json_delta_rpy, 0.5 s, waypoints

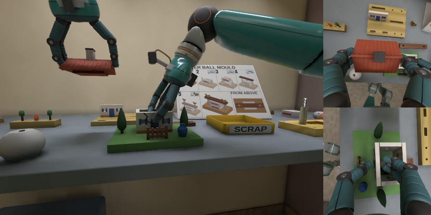R 495 106 66, -6 47 -88, 91 39 15, 23, tips 0 -20 146, 12 20 147, -12 20 147. L 477 274 199, 45 14 -88, 39 -92 5, 102, tips 0 61 146, 12 -58 147, -12 -59 147. Base. Camera 179 20 121, 97 22 -11, 22 -98 0

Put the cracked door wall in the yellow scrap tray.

{"right": {"position": {"x": -0.1, "y": -0.2, "z": 0.3}, "grip": 0.04, "thumb": {"thumb_x": 0.0, "thumb_y": 9.4, "thumb_z": 0.0}, "index": {"index_x": 0.0, "index_y": -9.1, "index_z": 0.0}, "middle": {"middle_x": 0.0, "middle_y": -9.1, "middle_z": 0.0}}, "left": {"position": {"x": -0.3, "y": -0.1, "z": 1.1}, "grip": 0.69, "thumb": {"thumb_x": 0.0, "thumb_y": -25.6, "thumb_z": 0.7}, "index": {"index_x": 0.0, "index_y": 21.5, "index_z": 0.6}, "middle": {"middle_x": 0.0, "middle_y": 20.4, "middle_z": 0.7}}}
